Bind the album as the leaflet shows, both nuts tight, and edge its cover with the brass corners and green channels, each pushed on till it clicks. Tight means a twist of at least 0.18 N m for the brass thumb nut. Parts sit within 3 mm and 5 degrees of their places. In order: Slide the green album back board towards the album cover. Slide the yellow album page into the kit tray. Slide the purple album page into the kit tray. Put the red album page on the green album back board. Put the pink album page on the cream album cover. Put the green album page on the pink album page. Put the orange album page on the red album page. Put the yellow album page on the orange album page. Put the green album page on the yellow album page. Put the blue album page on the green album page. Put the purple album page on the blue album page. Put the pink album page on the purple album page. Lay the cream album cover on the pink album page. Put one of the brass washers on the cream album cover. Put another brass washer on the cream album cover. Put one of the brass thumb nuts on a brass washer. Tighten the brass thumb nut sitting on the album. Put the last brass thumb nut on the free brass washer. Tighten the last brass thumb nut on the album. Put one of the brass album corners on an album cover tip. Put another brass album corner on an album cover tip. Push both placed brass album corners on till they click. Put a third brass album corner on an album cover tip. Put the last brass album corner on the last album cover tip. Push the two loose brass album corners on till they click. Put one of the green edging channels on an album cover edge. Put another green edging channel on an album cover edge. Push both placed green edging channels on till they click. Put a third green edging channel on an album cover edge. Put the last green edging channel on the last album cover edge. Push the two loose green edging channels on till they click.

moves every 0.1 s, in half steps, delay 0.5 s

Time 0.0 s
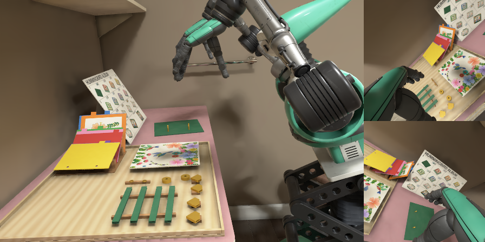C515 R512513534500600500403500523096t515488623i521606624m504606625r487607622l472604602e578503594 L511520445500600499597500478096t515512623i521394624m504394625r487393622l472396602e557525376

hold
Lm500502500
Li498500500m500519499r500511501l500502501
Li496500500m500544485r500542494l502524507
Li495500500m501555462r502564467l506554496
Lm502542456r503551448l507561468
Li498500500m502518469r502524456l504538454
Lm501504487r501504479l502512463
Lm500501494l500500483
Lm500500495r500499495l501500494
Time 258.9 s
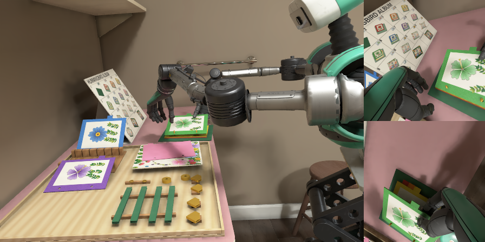C515 R509579570455536418491589544000t516537624i522553626m505550626r488548621l474548609e616536575 L483570530515598514567500426031t515476625i521430625m503430625r487429621l472428609e525535427

Rt500500501i500502500m499503500l500506500
R500498500l500504500
hold
R503498503r500501500
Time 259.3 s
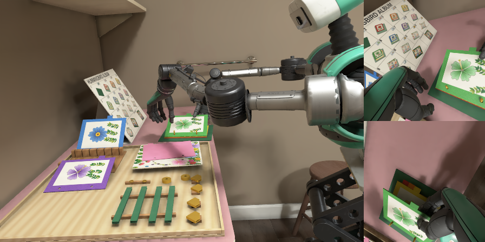C515 R509579570455536418491589544005t516535623i521556625m505555625r488553621l473553609e616536575 L483570530515598514567500426031t515476625i521430625m503430625r487429621l472428609e525535427

R506498506
R515500517
R527500534
R535496542
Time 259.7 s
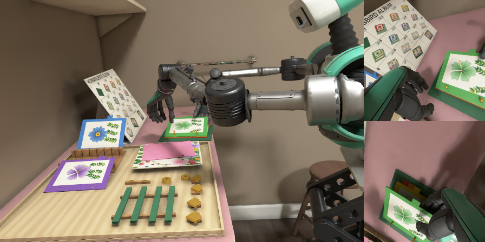C515 R509579570455536418491589544017t515531624i521563625m504563625r488562622l473564610e616536575 L483570530515598514567500426031t515476625i521430625m503430625r487429621l472428609e525535427

R539488544
R538470531
R534446513
R523444499
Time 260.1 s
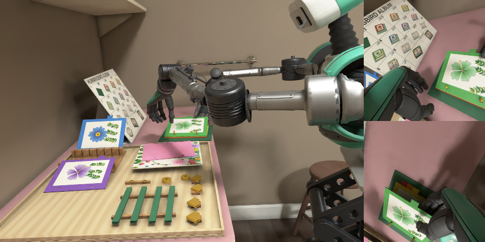C515 R511579572455536418491589544017t515531624i521563625m504563625r488563622l473565610e618536575 L483570530515598514567500426031t515476625i521430625m503430625r487429621l472428609e525535427

R511468497
hold
hold
hold
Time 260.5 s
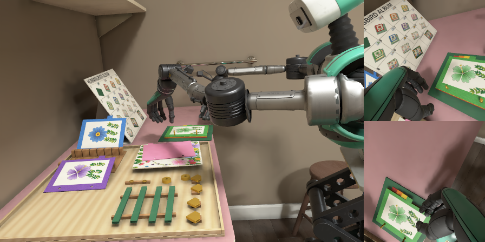C515 R518577580455536418491589544016t515531624i521563625m504563625r488563622l473565610e623535576 L483570530515598514567500426031t515476625i521430625m503430625r487429621l472428609e525535427

R500470500
R500446500
R500456500
hold
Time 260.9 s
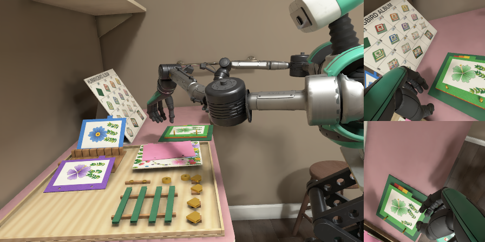C515 R521569580455536418491589544016t515531624i521563625m504563625r488563622l473565610e625533576 L483570530515598514567500426031t515476625i521430625m503430625r487429621l472428609e525535427

hold
hold
R501500498 L500500500
R501514498e497520501 L500514500e499536504
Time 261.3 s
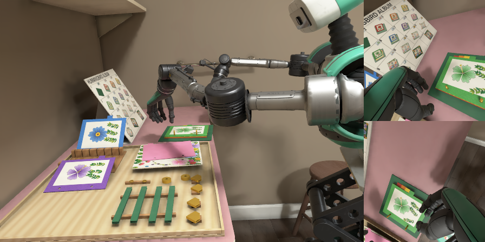C515 R521564580455536418491589544016t515531624i521563625m504563625r488563622l473565610e625532576 L483570530515598514567500426031t515476625i521430625m503430625r487429621l472428609e525535427

R498534499501500498500e493552502 L500536500501502498500e497582510
R497552501e491576503 L497556501e496608513
R496548501e492578504 L496550501500500500500e495606515
R500536500e494570505 L498534499e497596518
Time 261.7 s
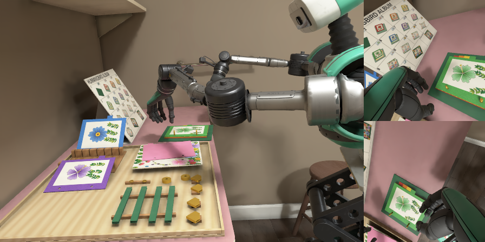C515 R521562580455536418491589544016t515531624i521563625m504563625r488563622l473565610e625532576 L483570530515598514567500426031t515476625i521430625m503430625r487429621l472428609e525535427

R503514497e495560503 L503514499e498578520
R505496497501498503500e496538501 L504496499499500502500e505544518
R503490499 Le507512511
R502492501499500502500
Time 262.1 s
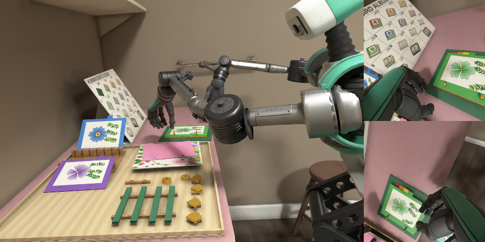C515 R521569580456536418492589544016t515531624i521563625m504563625r488563622l473565610e624541576 L483578530517598514566499425031t515476625i521430625m503430625r487429621l472428609e525549428

L503504499499500502500
hold
R490496493t500496500i500504500m500504500r500504500l500505500
R468472475504506501500t500490500i500509500m500510500r500510500l500509500
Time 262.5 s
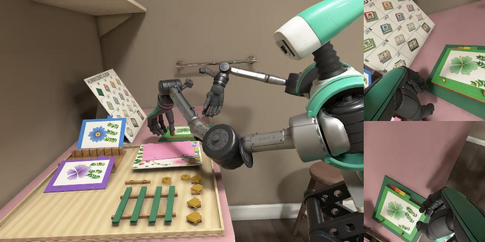C515 R521573580456536418491589544016t515531624i521563625m504563625r488563622l473565610e623554577 L483582530516598514567500426031t515476625i521430625m503430625r487429621l472428609e525565433

R444450459508510502500l500509500
R431444451510512503500
R426450447510514503500
R424458447511514504500
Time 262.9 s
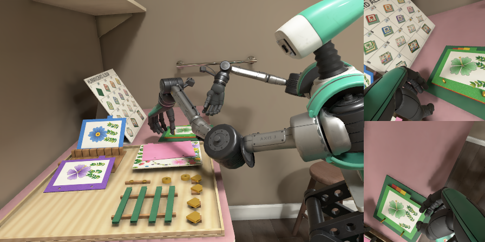C515 R521573580455536418491589544016t515531624i521563625m504563625r488563622l473565610e623554577 L483582530515598514567500426031t515476625i521430625m503430625r487429621l472428609e525565432

R423464444511514506500
R422474442509514505500
R420484441510516503500
R418494441511516504500
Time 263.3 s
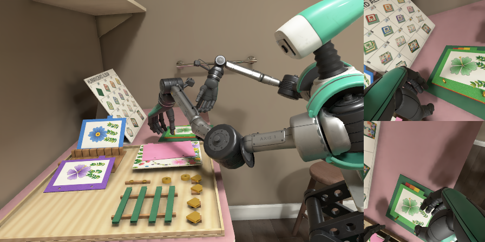C515 R509563572449539423493587549035t515522624i521572625m504573625r488573622l473574610e610556576 L483582530515598514567500426031t515476625i521430625m503430625r487429621l472428609e525565432

R418502441511516506500
R420508441511514506500e437494466
R420512441511514506500e437492461
R419514443511516506500e434492456
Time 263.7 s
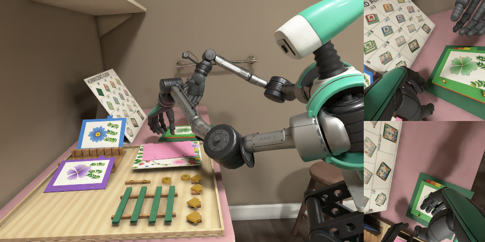C515 R492557560441543432496583556036t515521624i521572625m504573625r488573622l473574610e594556572 L483582530515598514567500426031t515476625i521430625m503430625r487429621l472428609e525565433

R417518443510516503500e432492449
R417514443510516503500
R428510448510514503500
R461504471
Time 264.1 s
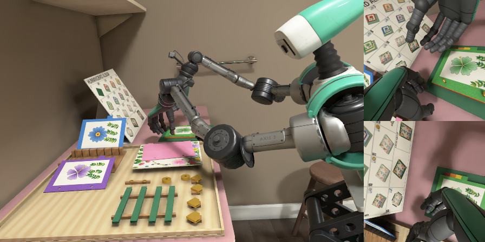C515 R476557549434547441500579562036t515521624i521572625m504573625r488573622l473574610e583556566 L483582530515598514567500426031t515476625i521430625m503430625r487429621l472428609e525565432

R490502493501504503500
L502498501
hold
hold
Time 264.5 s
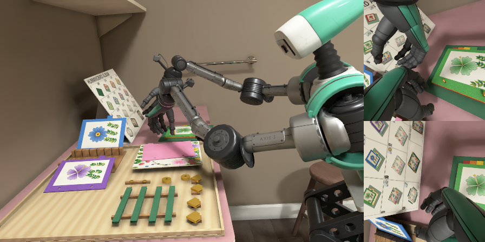C515 R458560537427549452505574567036t515521624i521572625m504573625r488573622l473574610e568553556 L483582530515598514567500426031t515476625i521430625m503430625r487429621l472428609e525566432

hold
R500500500
hold
hold
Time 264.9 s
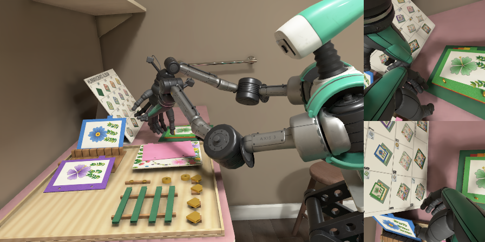C515 R453561534425549456507572569036t515521624i521572625m504573625r488573622l473574610e564553551 L483582530515598514567500426031t515476625i521430625m503430625r487429621l472428609e525565432

R476510490497498501500t500502500m500499500r500499500
R450518480496496501500t500506500i500496500m500495500r500495500l500497500
R443522474496496501500
R451522474t500505500i500496500m500495500r500495500l500497500
R461520477t500504500i500496500m500495500r500495500l500496500
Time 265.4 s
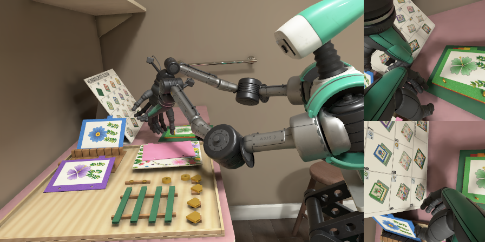C515 R453561534425549456507572569036t515521624i521572625m504573625r488573622l473574610e564553551 L483582530515598514567500426031t515476625i521430625m503430625r487429621l472428609e525565432

R469516480t500504500i500496500m500495500r500495500l500496500
R483510488t500504500i500496500m500495500r500495500l500496500
R495502496t500504500i500496500m500495500r500495500l500495500
Rt500504500i500496500m500495500r500495500l500495500
